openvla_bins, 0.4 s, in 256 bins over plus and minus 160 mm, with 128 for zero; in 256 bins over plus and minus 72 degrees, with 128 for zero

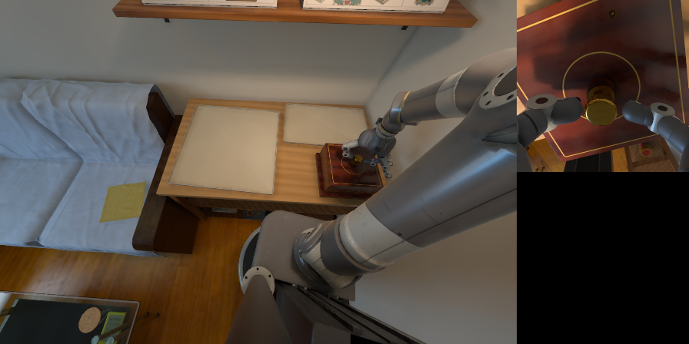R 419 -52 726, 1 45 89, 90 38 -20, 39, tips 0 -32 157, 30 120 161, 0 30 160, -30 122 159. Base. Camera 787, 0 -45 -89

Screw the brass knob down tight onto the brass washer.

128 127 129 127 93 59 64 128 128 128 128 129 127 128 128 128 128 130 125 128 128 128
